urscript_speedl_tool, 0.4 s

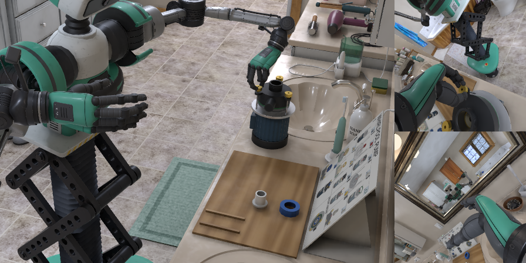R -126 492 964, 74 4 67, 67 -6 -74, 96, tips 15 -12 123, 21 106 124, 4 106 125, -13 107 122, -28 104 102. L 236 845 1736, 3 100 -3, 80 0 60, 16, tips 16 -28 124, 23 -58 125, 6 -61 125, -10 -43 56, -22 -42 51. Base. Camera 1077, 2 51 86, 100 -4 0

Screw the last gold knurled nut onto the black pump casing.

speedl(in_tool([0.000, 0.000, 0.000, 0.00, 0.00, 0.00]), a=5) # right
rq_move(0) # right
set_thumb([0.000, 0.000, 0.000]) # right
set_index([0.000, 0.000, 0.000]) # right
set_middle([0.000, 0.000, 0.000]) # right
set_ring([0.000, 0.000, 0.000]) # right
set_little([0.000, 0.000, 0.000]) # right
speedl(in_tool([-0.005, 0.010, 0.006, 0.01, 0.10, -0.15]), a=5) # left
rq_move(203) # left
set_thumb([0.000, 0.055, 0.014]) # left
set_index([0.004, -0.022, 0.007]) # left
set_middle([0.002, -0.029, 0.010]) # left
set_ring([0.000, 0.000, 0.000]) # left
set_little([0.000, 0.000, 0.000]) # left
set_base([0.000, 0.000, 0.000])
